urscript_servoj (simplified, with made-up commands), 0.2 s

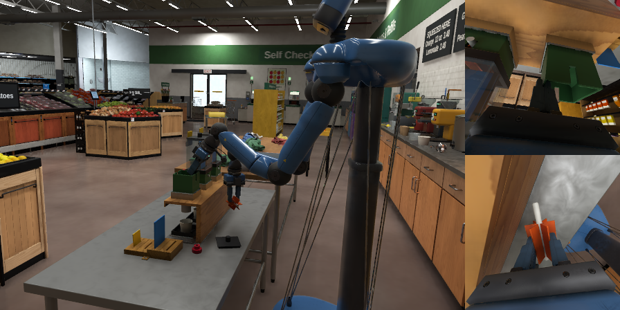R joints -19 6 102 0 -107 -102, 449 -92 127, 0 0 -100, -86 -51 0, 30. L joints -21 21 102 -8 -91 12, 624 41 282, 55 -6 -83, 11 99 0, 3. Torso joints 703. Base. Camera 238 1520 634, 13 -97 -18, -99 -14 3
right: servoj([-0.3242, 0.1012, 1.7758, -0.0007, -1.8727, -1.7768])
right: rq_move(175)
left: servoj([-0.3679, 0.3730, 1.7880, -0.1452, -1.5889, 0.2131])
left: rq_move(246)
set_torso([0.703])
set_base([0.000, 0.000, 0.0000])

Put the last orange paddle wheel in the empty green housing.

right: servoj([-0.3243, 0.1004, 1.7774, -0.0007, -1.8731, -1.7766])
right: rq_move(255)
left: servoj([-0.3702, 0.3699, 1.7889, -0.1503, -1.5866, 0.2132])
left: rq_move(255)
set_base([0.000, 0.000, 0.0002])
